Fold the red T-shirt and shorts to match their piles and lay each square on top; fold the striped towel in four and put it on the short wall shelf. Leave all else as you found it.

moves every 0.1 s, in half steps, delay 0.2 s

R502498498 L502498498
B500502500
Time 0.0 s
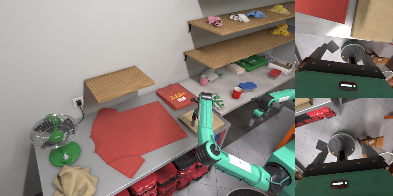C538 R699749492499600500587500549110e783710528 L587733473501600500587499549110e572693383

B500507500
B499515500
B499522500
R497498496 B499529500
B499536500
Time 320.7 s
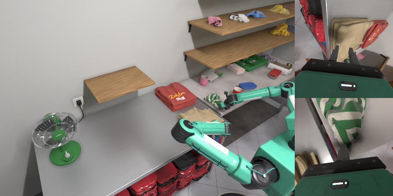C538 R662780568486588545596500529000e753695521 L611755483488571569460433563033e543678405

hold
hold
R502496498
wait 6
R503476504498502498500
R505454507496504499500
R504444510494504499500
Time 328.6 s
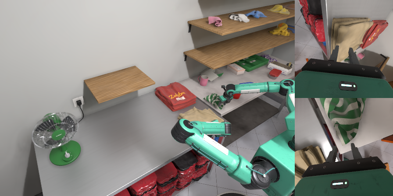C538 R663768566498597525593493536046e748689521 L611755483488571569460433563033e543678405

hold
hold
R501514504
R500528510500500500497
R500534512
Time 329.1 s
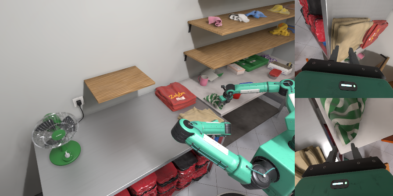C538 R663768567498597525593493536046e748689521 L611755483488571569460433563033e543678405

R500532512
R500534512
R500530510
R499518504
hold
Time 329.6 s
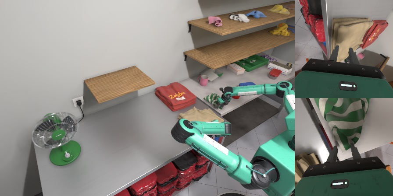C538 R663779571498597525593493536043e745695523 L611755483488571569460433563033e543678405

R500498498
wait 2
R502504498
R502510498
R500514498
R500512498
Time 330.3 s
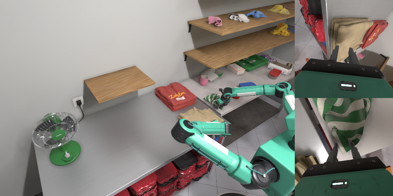C538 R662780571498597525593493536043e745696523 L611755483488571569460433563033e543678405

hold
hold
R500508498
R500504498
hold
hold
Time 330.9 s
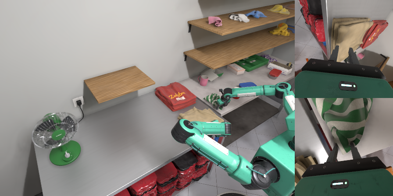C538 R662781571497597525593494536043e745697523 L611755483488571569460433563033e543679405

R500504498502500500494
hold
R502504500
hold
R502504500500500498495
hold
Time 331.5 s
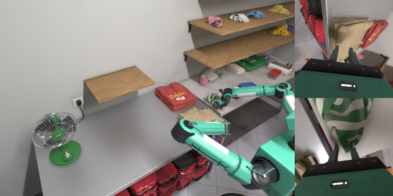C538 R662781571497597525593494536037e745697523 L611755483488571569460433563033e543678405

R504504499
hold
hold
R504504499500500500495
hold
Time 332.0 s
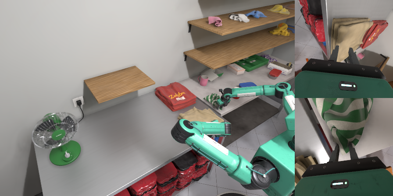C538 R662781571497597525593493536032e745697523 L611755483488571569460433563033e543678405

R504504499500500498497
hold
hold
R504502499502500500497
R506504501
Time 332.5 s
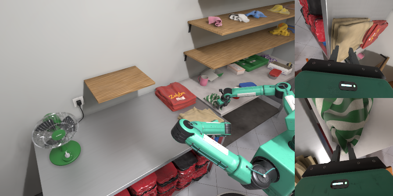C538 R662781571497597525593494536024e745697523 L611755483488571569460433563033e543678405

hold
hold
R506504501500502498494
hold
hold
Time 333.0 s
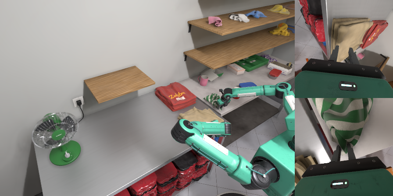C538 R663781571497597525593494536016e745697523 L611755483488571569460433563033e543678405

R506504501502500498494
hold
R504504499500500500500
hold
hold
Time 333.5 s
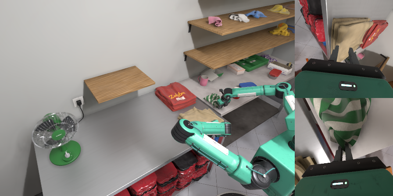C538 R663781572498597525593493535010e745697523 L611755483488571569460433563033e543678405

R502504498500500500497
hold
R502504498500500500495
R504504497
hold
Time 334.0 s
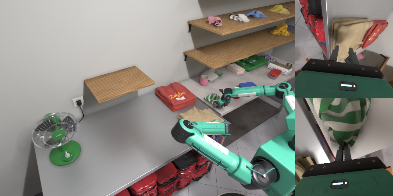C538 R663781572498597526593493535003e746697523 L611755483488571569460433563033e543678405

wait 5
R502490502
R503476504
R503464504
R503462504
R501460504e495482497
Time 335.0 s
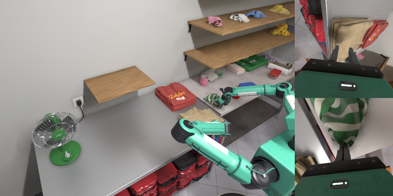C538 R664777572498597525593493535003e747695522 L611755483488572569460433563033e543678405

R501462504
R501464504
R501466504
R500478502
R502490498
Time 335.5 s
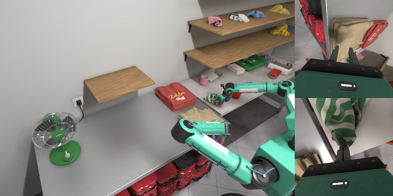C538 R664769574498597525593493535003e747692521 L611755483488571569460433563033e543678405

hold
hold
R501464506498504502500
R502430514499510504500
R505412515499512504500
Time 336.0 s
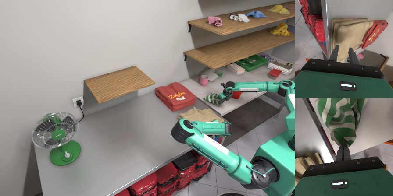C538 R664765575497597525594494534003e748690521 L611755483488571569460433563033e543678405

R506414511499514504500
R504414510499514504500e492468491
R503416508499514504500e492466489
R500414502501514504500
R500412500501516504500
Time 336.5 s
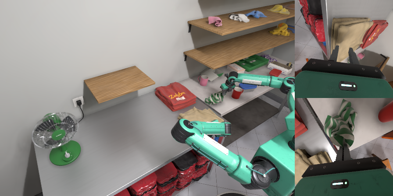C538 R665744578496597524597498524003e748683519 L611755483488571569460433563033e543678405

R502412498500516502500
R503414495500518500500
R503414491500518500500
R503414491500520500500e477462483
R504414489500522500500
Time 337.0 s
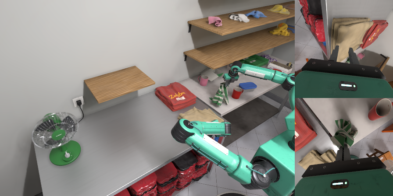C538 R666719578498597524600500507003e746673515 L611755483488571569460433563033e543678405

R506412487500522500500
R505414483500524500500
R504418477502526498500
R503420469502528498500
R502428465500528500500
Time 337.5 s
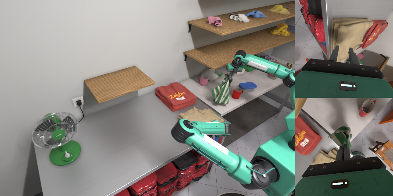C538 R667699575502597524599501488003e742665511 L611755483488571569460433563033e543678405

R504456475500518500500
R502484489
R502500500500502500500
R502500500
hold
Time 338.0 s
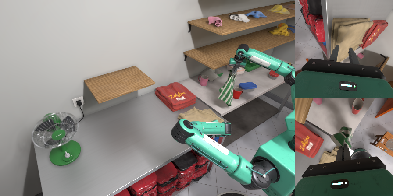C538 R667687570507597523596500472003e739658507 L611755483488571569460433563033e543678405

hold
hold
hold
R501498496
hold
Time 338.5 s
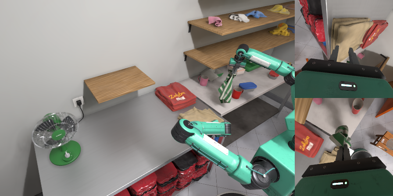C538 R668687570506597523596500472003e739658507 L611755483488571569460433563033e543678405

hold
hold
R502496498e492496499 L500496498
R502490498e492488499 L500490498e502486502
R500476498e492478501 L502478498e503474504
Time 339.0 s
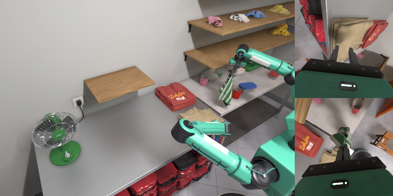C538 R668687569507597523596500472003e739657507 L611754483488571569460433563033e543678405

R501462496e492468501 L502464498e501466504
R501452496e492460501 L502454498e500460500
R502444498e488456500 L500444498e499454496
R500446498e488458500 L500446498e499454496
R499454496e490460502 L502452498e500458500
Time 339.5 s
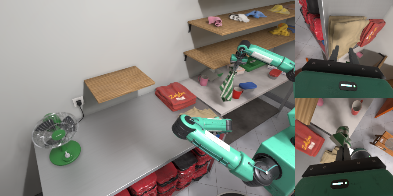C538 R668678569506597523596500472003e739650506 L611746483488571569460433563033e543671405

R501458496e492462503 L502458498e500460502
R502458498e492462503 L502458498e500460502
R502460498e494462503 L502460498e498462502
R502456498e492460503 L502456498e498462502
R502454498e492460501 L500454498e500460502
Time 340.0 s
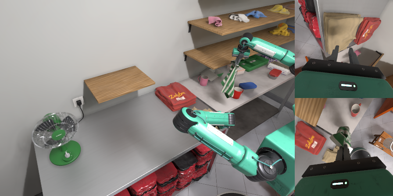C538 R668665569507597523596500472003e739636506 L611733483489571569460433563033e543656404

R501456496e492462503 L500458498e500460502
R501458496e492462503 L500460498e500462502
R502458498e492460501 L502458498e500460502
R500460498e492462503 L502458498e500462502
R499468496e495466505 L502468498e499468506
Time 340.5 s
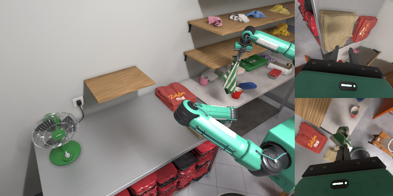C538 R668655569507597523596500472003e739627506 L611723483488571569460433563033e543647404

R501480496e497476505 L500480498e499480506
hold
hold
hold
L502498498
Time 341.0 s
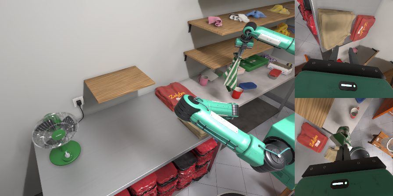C538 R668650569507597523596500472003e740620507 L611717483488572569460433563033e543640405

hold
hold
hold
hold
hold
hold
